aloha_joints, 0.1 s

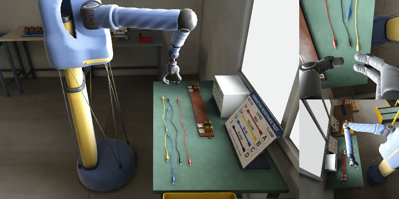R joints 94 34 -127 116 -51 -8 7, 599 -130 151, -4 12 -99, -93 35 8, 26, tips 0 -25 159, 15 24 160, -15 24 160. Torso joints 928. Base. Camera 100 -1806 1066, 16 84 -52, 98 -21 -3
[1.636, 0.589, -2.212, 2.025, -0.886, -0.141, 0.130, 0.17, 0.000, -0.025, 0.159, 0.015, 0.024, 0.160, -0.015, 0.024, 0.160, 0.928, 0.000, 0.000, 0.000]

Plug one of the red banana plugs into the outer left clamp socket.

[1.608, 0.639, -2.241, 1.956, -0.836, -0.128, -0.073, 0.17, 0.000, -0.025, 0.159, 0.015, 0.024, 0.160, -0.015, 0.024, 0.160, 0.928, 0.000, 0.000, 0.000]
